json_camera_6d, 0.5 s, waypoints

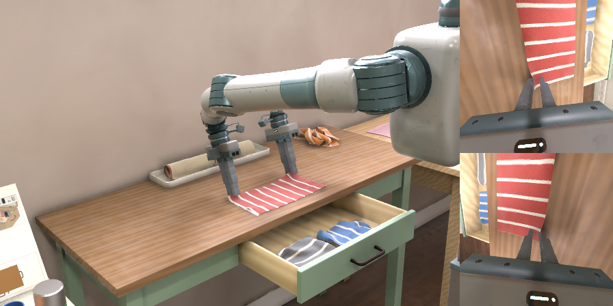R 219 63 1941, 25 97 7, -58 9 81, 19. L 12 128 1786, 25 96 8, 58 -9 -81, 18. Base. Camera 1622, -4 -94 -34
{"right": {"position": [0.219, 0.063, 1.941], "rotation": [-0.777, 0.247, -0.579, -0.577, 0.087, 0.812], "gripper": 0.019}, "left": {"position": [0.012, 0.128, 1.786], "rotation": [0.774, -0.251, 0.581, 0.580, -0.087, -0.810], "gripper": 0.018}, "base": [0.000, 0.000, 0.000]}

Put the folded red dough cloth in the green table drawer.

{"right": {"position": [0.219, 0.057, 1.938], "rotation": [-0.777, 0.245, -0.580, -0.588, 0.048, 0.807], "gripper": 0.032}, "left": {"position": [0.011, 0.124, 1.782], "rotation": [0.774, -0.247, 0.583, 0.590, -0.052, -0.806], "gripper": 0.029}, "base": [0.000, 0.000, 0.000]}
